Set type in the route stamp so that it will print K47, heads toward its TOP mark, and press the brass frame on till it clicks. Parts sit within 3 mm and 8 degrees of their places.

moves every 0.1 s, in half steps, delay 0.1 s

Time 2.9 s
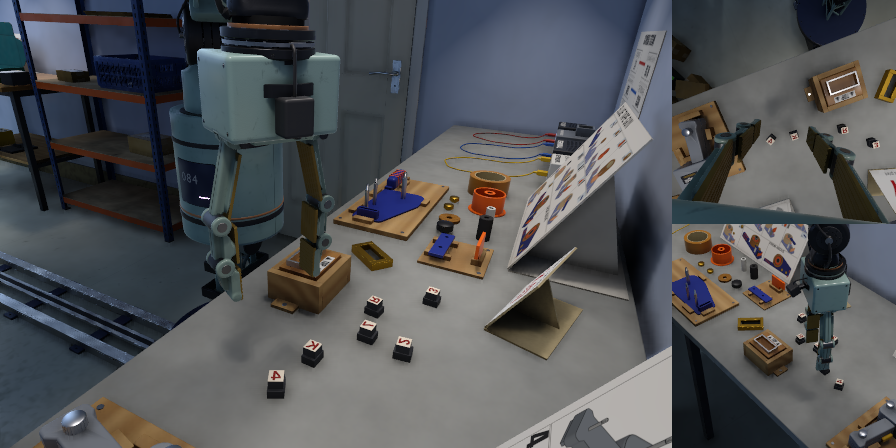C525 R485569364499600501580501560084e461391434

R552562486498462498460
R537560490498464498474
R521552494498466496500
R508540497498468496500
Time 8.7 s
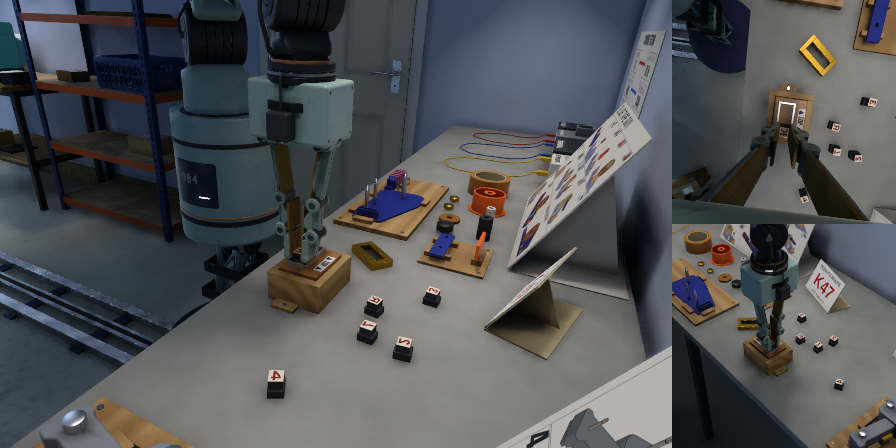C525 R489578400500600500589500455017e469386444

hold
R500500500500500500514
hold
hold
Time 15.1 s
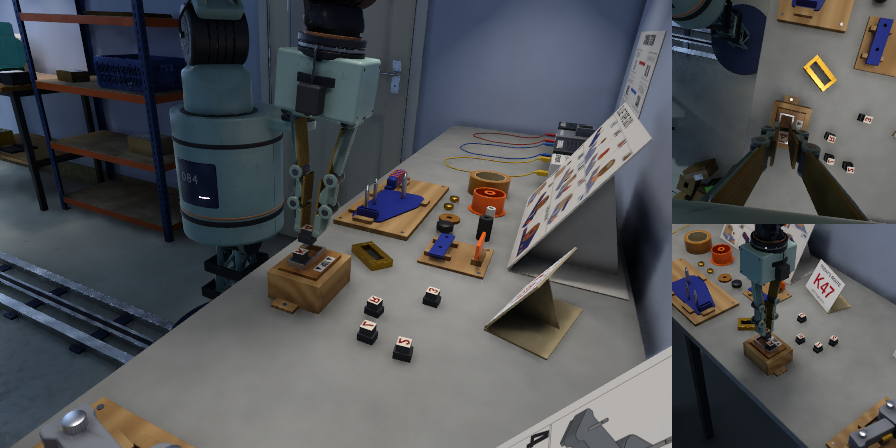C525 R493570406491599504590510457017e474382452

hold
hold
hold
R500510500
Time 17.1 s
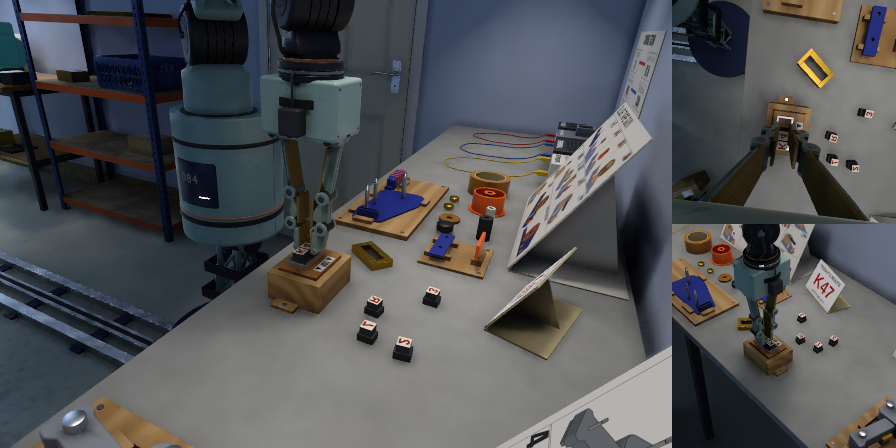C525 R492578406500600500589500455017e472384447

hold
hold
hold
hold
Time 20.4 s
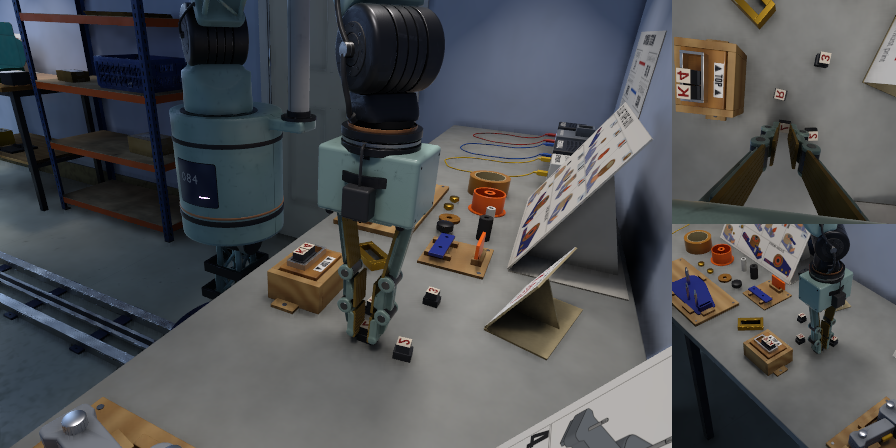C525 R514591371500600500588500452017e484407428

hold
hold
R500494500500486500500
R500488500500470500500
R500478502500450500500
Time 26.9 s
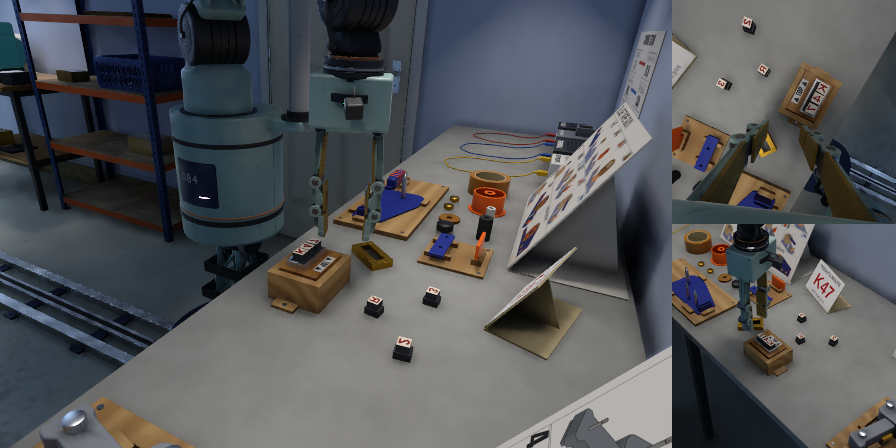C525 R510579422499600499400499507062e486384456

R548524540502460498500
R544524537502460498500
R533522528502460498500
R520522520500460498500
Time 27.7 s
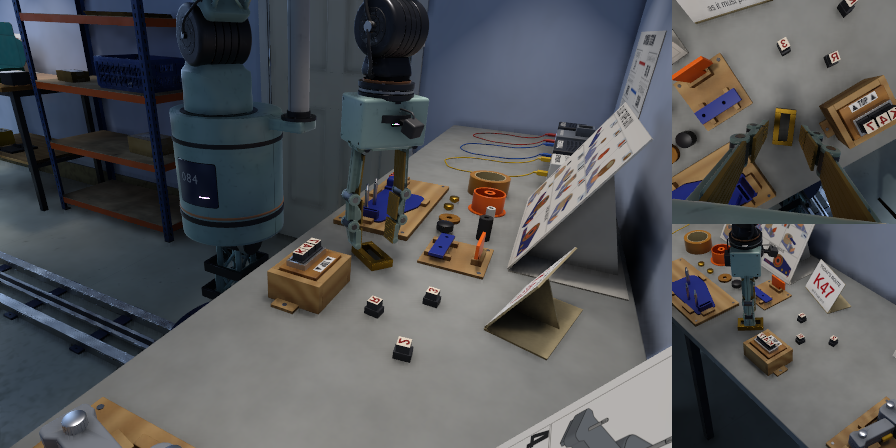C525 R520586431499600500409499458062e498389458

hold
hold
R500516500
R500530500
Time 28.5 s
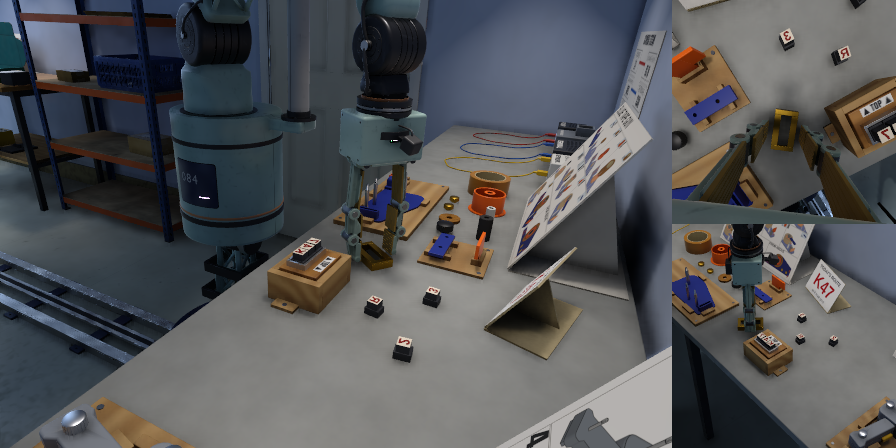C525 R520593431500600500410500457062e501394454

hold
hold
R500500500
hold
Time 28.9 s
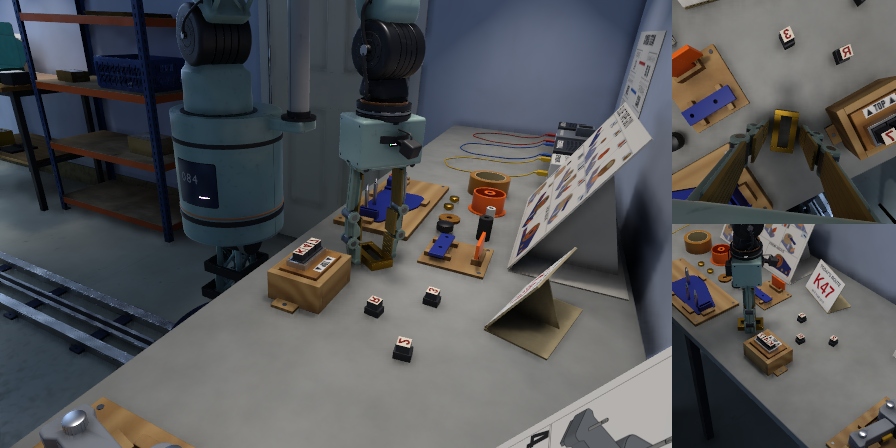C525 R520594431500600500410500457056e501395453

R500500500500500500460
R500500500500500500460
R500500500500500500460
R500500500500500500490
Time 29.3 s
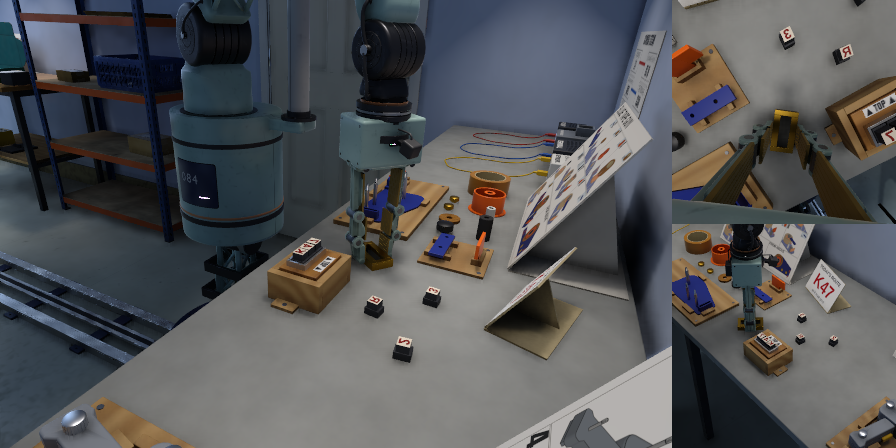C525 R520594431500600500410500457043e501395453

R500500500500500500490
R500500500500500500490
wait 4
R502490498502506498500
R503478494504514498500
R506464483506522499500
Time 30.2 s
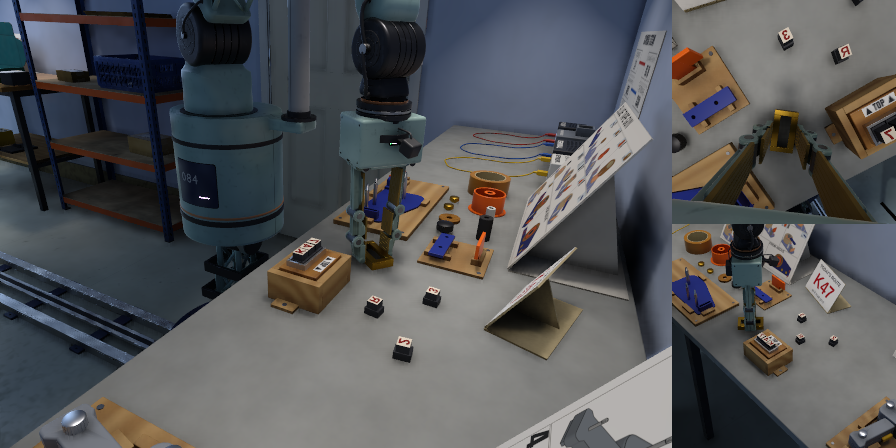C525 R521592430500600501408501461043e500394453

R510456469510528501500
R499450452512532501500
R484446444514534502500
R467450440512534501500
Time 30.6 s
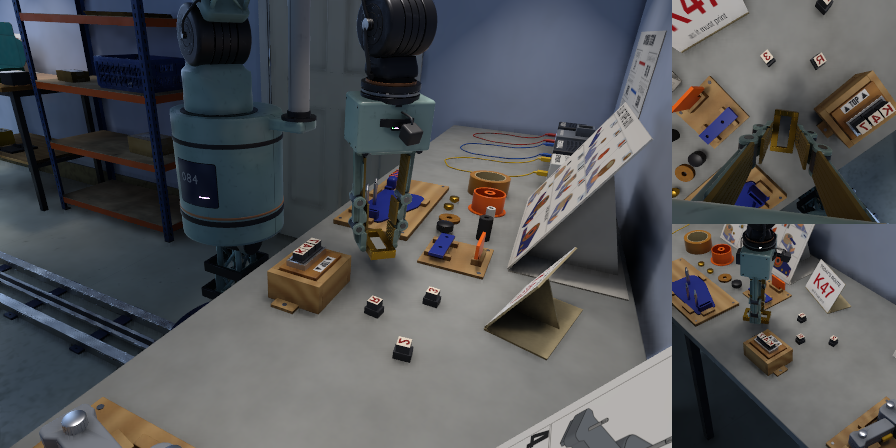C525 R520582422500600509402502483043e491389452

R454456442512532501500
R442462445510534503500
R435466448509534505500
R433474450509534507500
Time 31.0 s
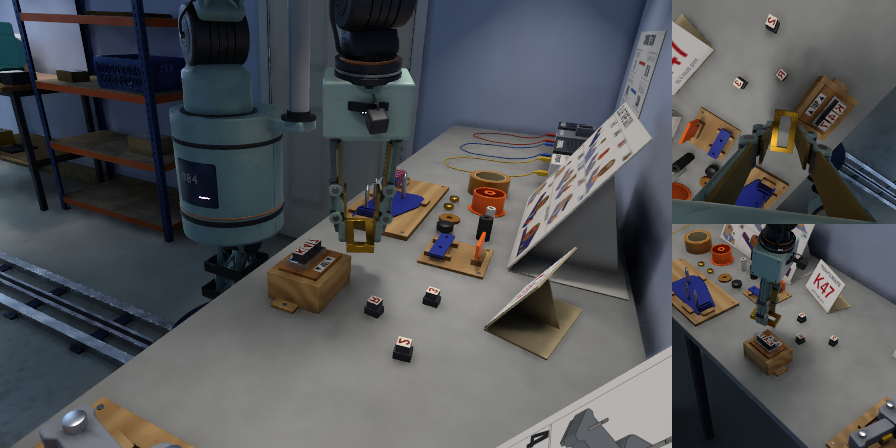C525 R509574411503599517400502507043e479387447

R431480454511532507500
R432486460513532508500
R441492471513532510500
R454500481511530511500
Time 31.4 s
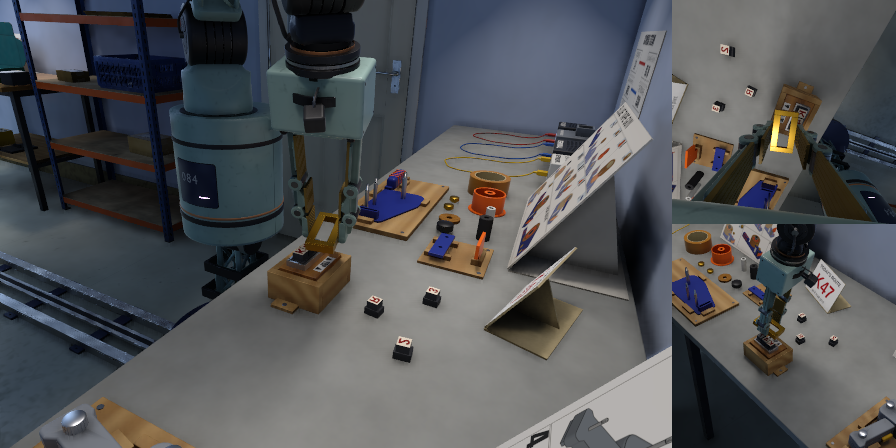C525 R497570403504597524404497528043e470388442

R469506490509526511500
R482508496505518507500
R494508499504510504500
R500506500
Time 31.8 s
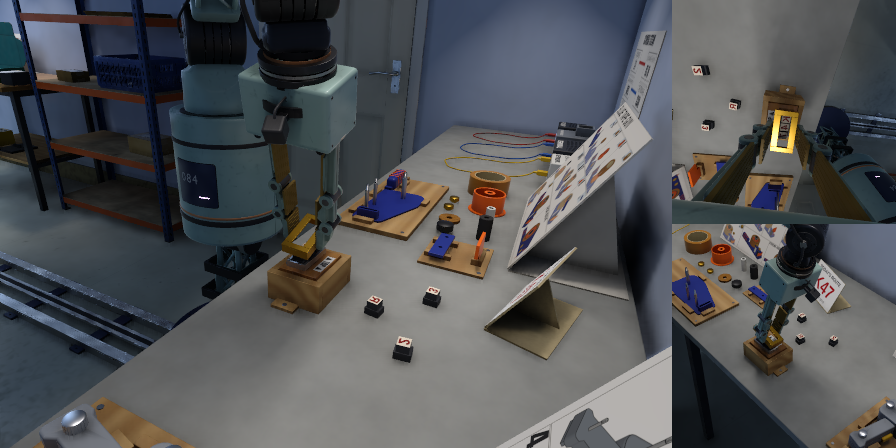C525 R491572401503596529410490543043e466391436

R502502500500502502500
hold
hold
R500506500
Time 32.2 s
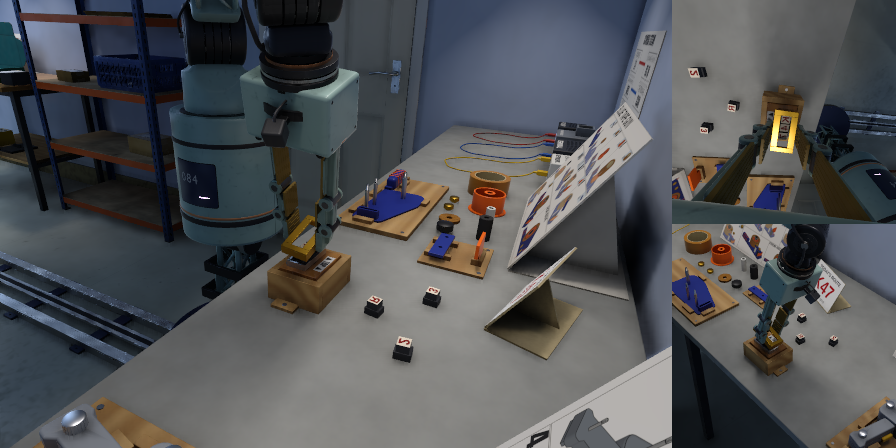C525 R491572401502596529411489544043e466392436

R500514500
R500518500
R500514500
R500510500
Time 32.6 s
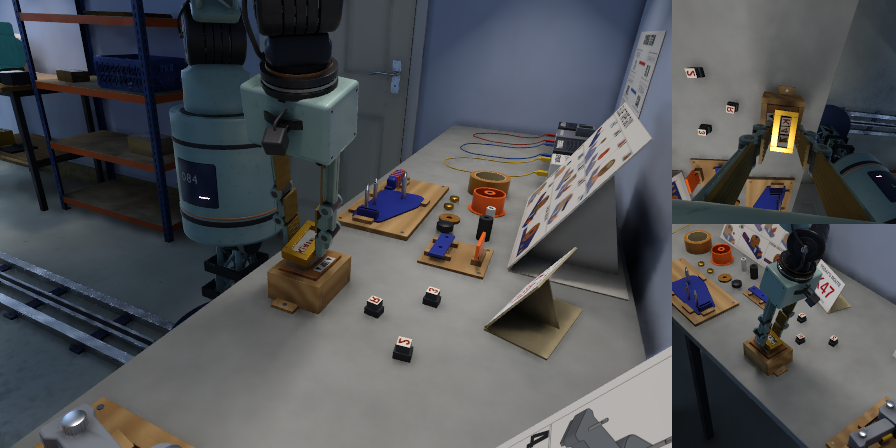C525 R492575401502595530411489544043e467393434

hold
R498502504
R495500507500500498500
R495500507
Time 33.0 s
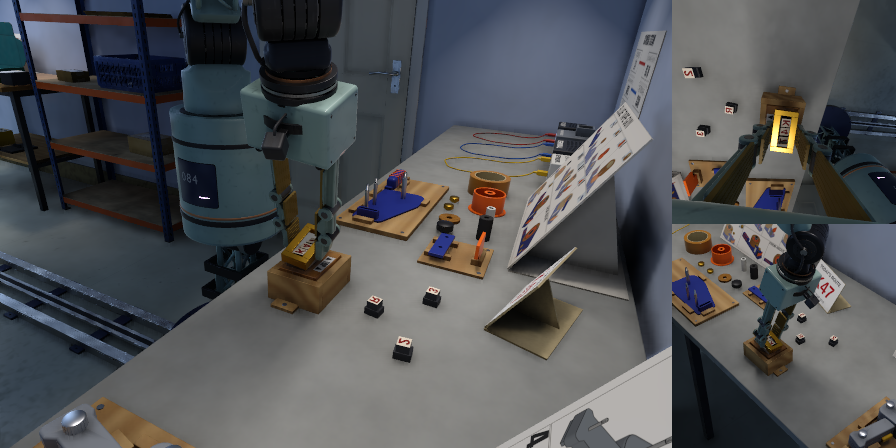C525 R491576402503596529411489544043e467394434

R495500506498500496500
R499504506492500497500
R499506508486500500500
R501506508483500504500
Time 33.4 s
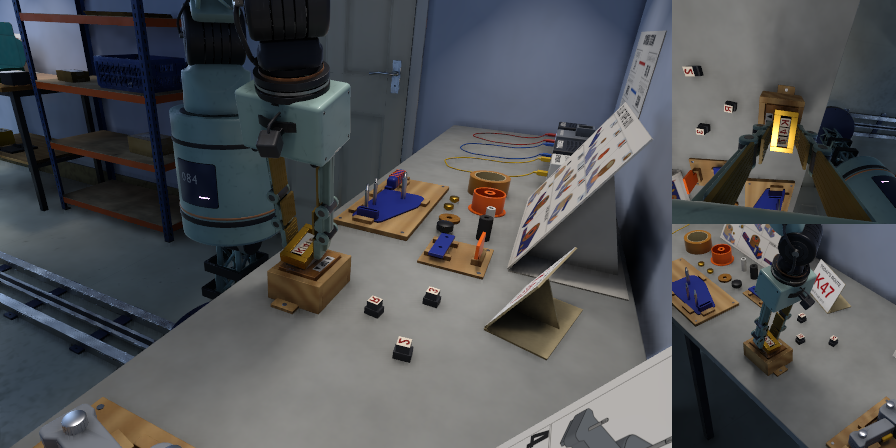C525 R491576403505596526411493544043e466392435

R501504508481500510500
R503506506481500512500
R503506508483500512500
R501504506483500510500
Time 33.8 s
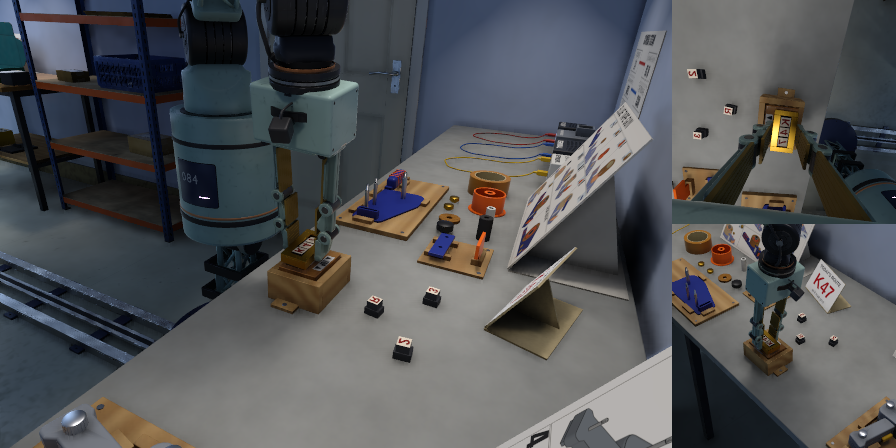C525 R491578404499599511411494545043e471388442

R501504506485500506500
R502504504488500501500
R500504502491500495500
R498502500
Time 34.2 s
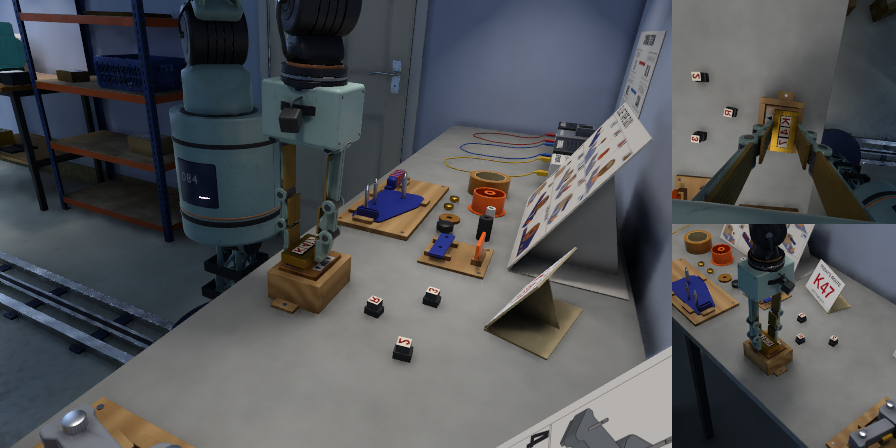C525 R491579405497600502411497546043e473386445

hold
hold
hold
R500506500498500498500
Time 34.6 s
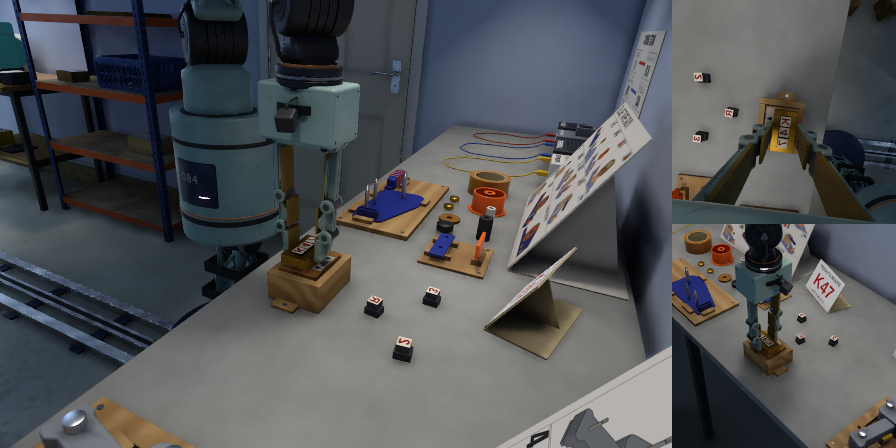C525 R491579405499600501411499546043e472386445

R500510500
R500514500498500498500
R500516500
R500520498
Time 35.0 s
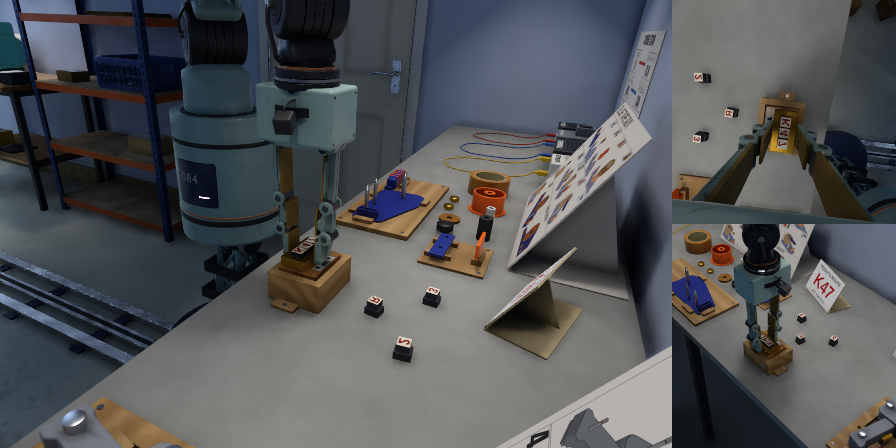C525 R491580405500600500411500546043e472386445

R500520500
hold
hold
R500512500
R500502500
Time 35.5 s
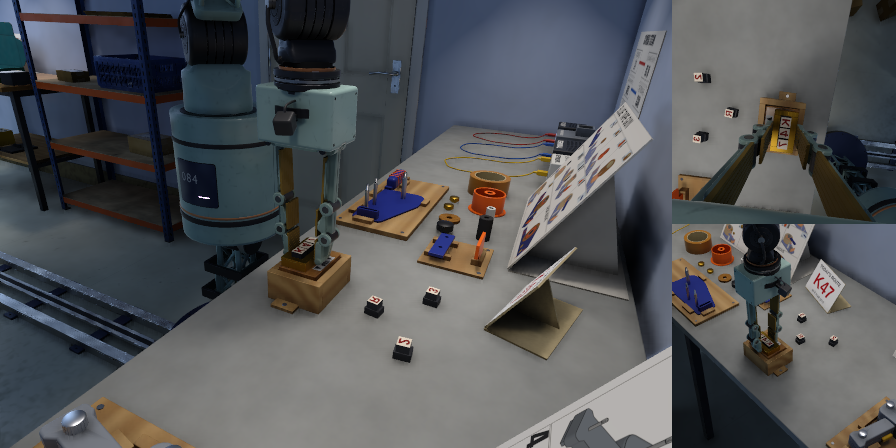C525 R491580405500600500411500546043e472386445

R500498500
R500492500
hold
R500492500
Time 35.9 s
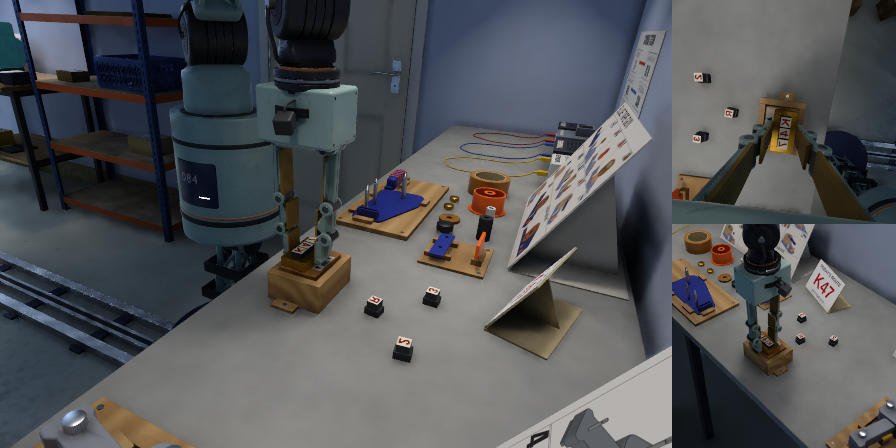C525 R491580405500600500411500546043e472386445

R500496500
hold
hold
hold
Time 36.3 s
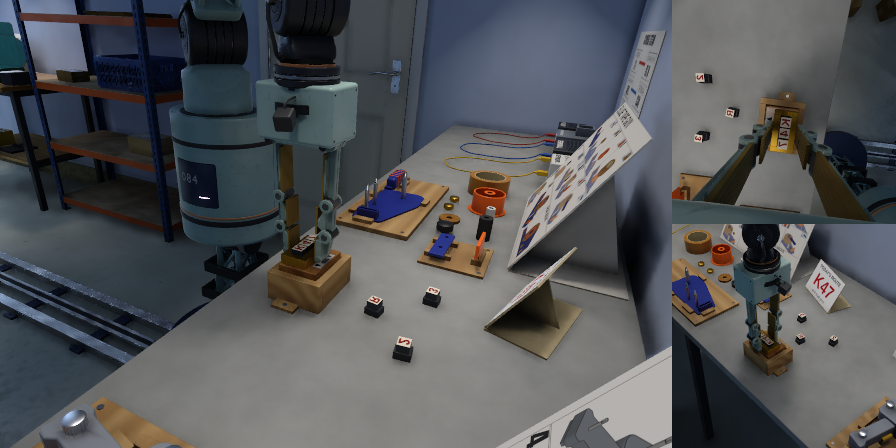C525 R491579405501600500411501546043e471385446

hold
hold
hold
R500502500
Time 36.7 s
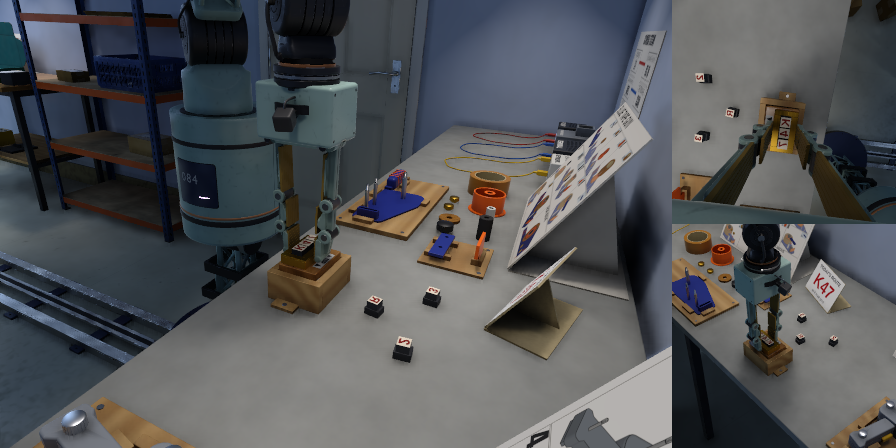C525 R491579405500600500411500546043e471385446

R500506500
R500508500
R500504500500500500519
hold
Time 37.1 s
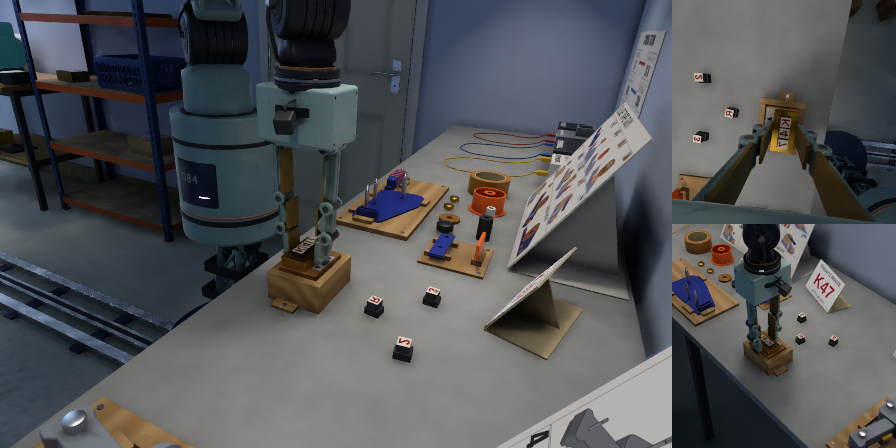C525 R491580405500600500411500546043e472386445

hold
hold
hold
hold
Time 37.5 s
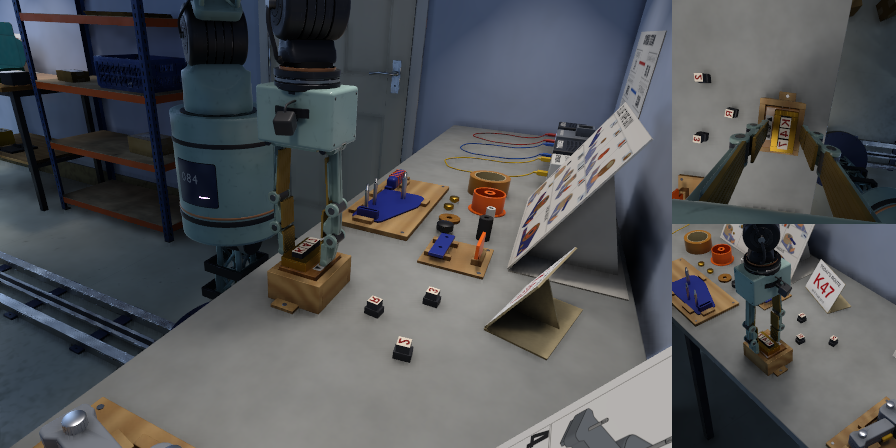C525 R491580405500600500411500546062e472386445

R500498500
R500486500
R500468498500500500518
R497450488
R491438471500500500538
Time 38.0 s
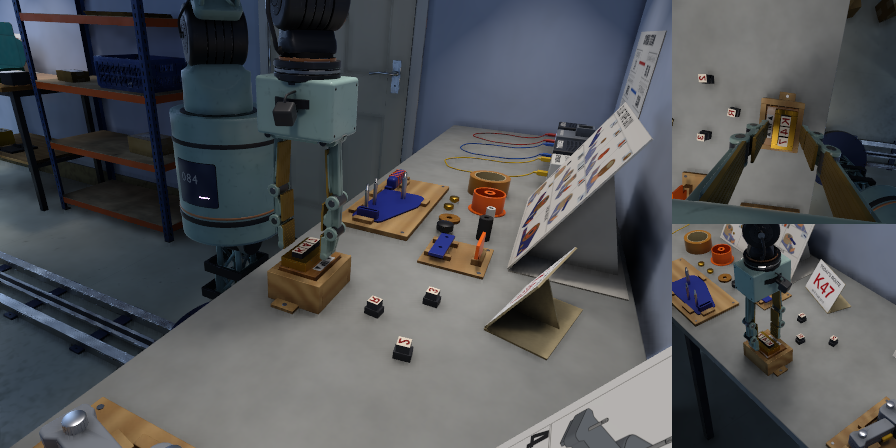C525 R491574404500600499411501546062e470382449

R484436448
R480440429
R479450423
R478460429
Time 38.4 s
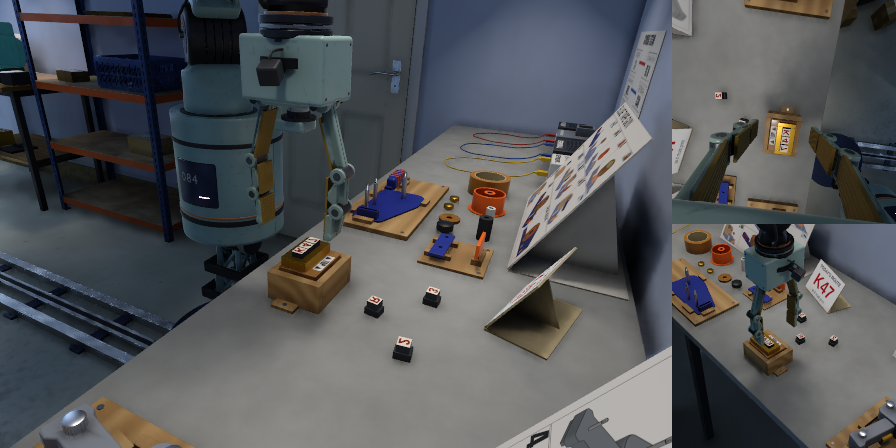C525 R487562392501600500411501546100e462378451

R482472448
R488486466
R494496485
R499500494
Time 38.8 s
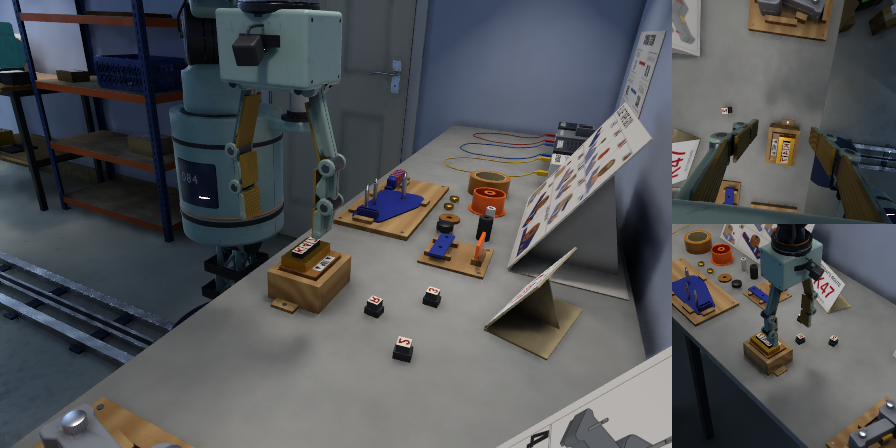C525 R485558384501600501411500546100e460379450

hold
hold
hold
hold
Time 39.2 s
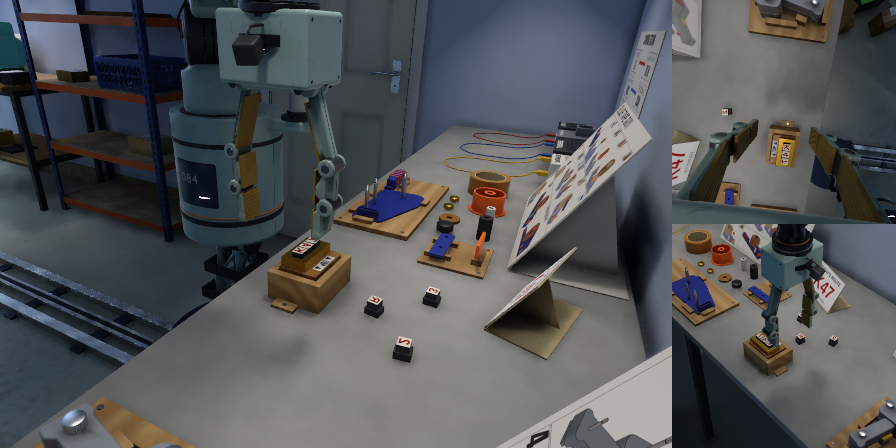C525 R485558384500600500411500546100e460379450

hold
hold
hold
hold
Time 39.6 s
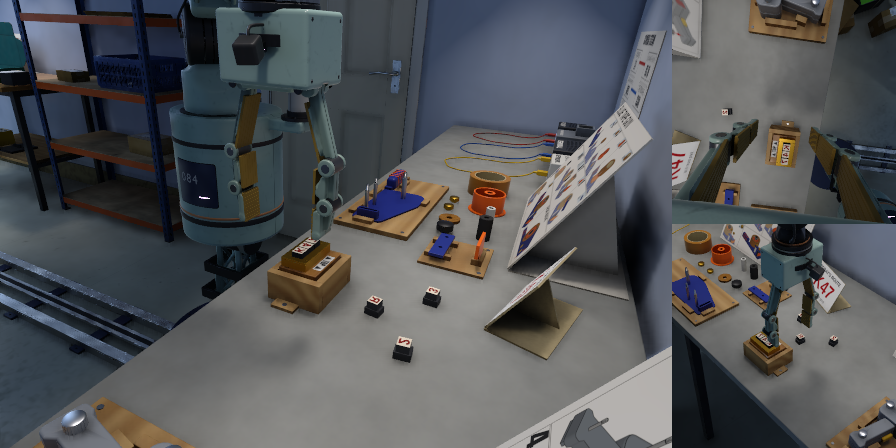C525 R485558384500600500411500546100e460379450

hold
hold
hold
hold
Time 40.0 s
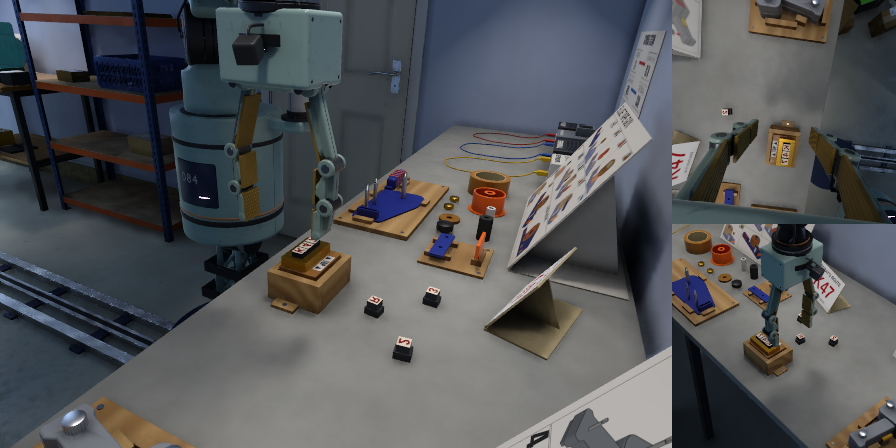C525 R485558384500600500411500546100e460379450

done
